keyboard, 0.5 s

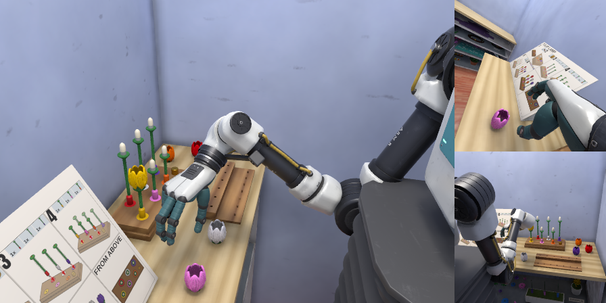R -76 474 531, -14 94 -31, -62 -33 -71, 70, tips 15 5 124, 24 89 126, 6 89 125, -10 41 66, -21 39 59. Base. Camera 597, 1 48 88, 100 -3 0

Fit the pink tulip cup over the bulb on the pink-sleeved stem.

> d21 f41 s24 k5 q7
